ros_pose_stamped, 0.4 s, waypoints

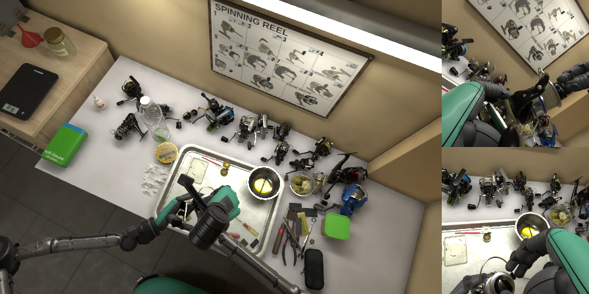R 525 -3 268, -5 40 -91, 82 -51 -27, 23, tips 15 28 124, 23 66 125, 6 66 125, -10 40 65, -22 39 59. L 496 15 174, 20 -98 -5, -98 -20 -1, 75, tips 15 -1 125, 23 -94 125, 6 -88 125, -10 -43 54, -22 -42 51. Base. Camera 399 -78 1039, 34 12 -93, 35 -94 0
right_pose: {position: {x: 0.5254, y: -0.0027, z: 0.2681}, orientation: {x: -0.866, y: -0.456, z: -0.073, w: 0.193}}
right_gripper: {position: 0.0225}
right_thumb: {thumb_x: 0.0153, thumb_y: 0.0281, thumb_z: 0.1241}
right_index: {index_x: 0.0234, index_y: 0.0656, index_z: 0.1251}
right_middle: {middle_x: 0.0065, middle_y: 0.0656, middle_z: 0.1249}
right_ring: {ring_x: -0.0102, ring_y: 0.0403, ring_z: 0.0653}
right_little: {little_x: -0.0216, little_y: 0.0392, little_z: 0.0594}
left_pose: {position: {x: 0.4964, y: 0.0151, z: 0.1736}, orientation: {x: 0.560, y: -0.461, z: 0.536, w: 0.433}}
left_gripper: {position: 0.0749}
left_thumb: {thumb_x: 0.0154, thumb_y: -0.0012, thumb_z: 0.1248}
left_index: {index_x: 0.0235, index_y: -0.0941, index_z: 0.1251}
left_middle: {middle_x: 0.0056, middle_y: -0.0882, middle_z: 0.1251}
left_ring: {ring_x: -0.0096, ring_y: -0.0426, ring_z: 0.0545}
left_little: {little_x: -0.0218, little_y: -0.0419, little_z: 0.0505}
base: {forward: 0.0000, left: 0.0000, turn_left: 0.000}

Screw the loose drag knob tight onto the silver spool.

right_pose: {position: {x: 0.5255, y: -0.0030, z: 0.2682}, orientation: {x: -0.595, y: -0.776, z: -0.134, w: 0.158}}
right_gripper: {position: 0.0227}
right_thumb: {thumb_x: 0.0151, thumb_y: 0.0286, thumb_z: 0.1240}
right_index: {index_x: 0.0234, index_y: 0.0655, index_z: 0.1252}
right_middle: {middle_x: 0.0065, middle_y: 0.0658, middle_z: 0.1247}
right_ring: {ring_x: -0.0102, ring_y: 0.0404, ring_z: 0.0655}
right_little: {little_x: -0.0208, little_y: 0.0395, little_z: 0.0586}
left_pose: {position: {x: 0.4966, y: 0.0153, z: 0.1733}, orientation: {x: 0.560, y: -0.461, z: 0.537, w: 0.431}}
left_gripper: {position: 0.0599}
left_thumb: {thumb_x: 0.0181, thumb_y: -0.0403, thumb_z: 0.1209}
left_index: {index_x: 0.0215, index_y: -0.0662, index_z: 0.1241}
left_middle: {middle_x: 0.0052, middle_y: -0.0793, middle_z: 0.1247}
left_ring: {ring_x: -0.0100, ring_y: -0.0428, ring_z: 0.0556}
left_little: {little_x: -0.0215, little_y: -0.0419, little_z: 0.0506}
base: {forward: 0.0000, left: -0.0001, turn_left: 0.000}
